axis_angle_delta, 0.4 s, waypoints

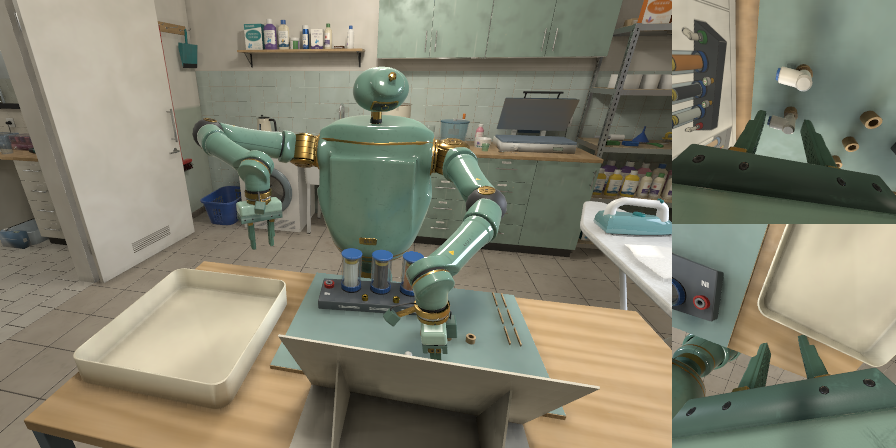R 409 -265 1048, 2 0 -100, 63 -78 1, 39. L 609 208 908, 0 17 -99, -100 1 0, 49. Base. Camera 1211 115 1479, -90 -19 -40, -21 98 0

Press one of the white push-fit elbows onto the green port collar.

right position: 0.0 0.0 0.0
left position: 0.1 0.0 0.0; gripper: 2.5
base: 0.0 0.0 0.0
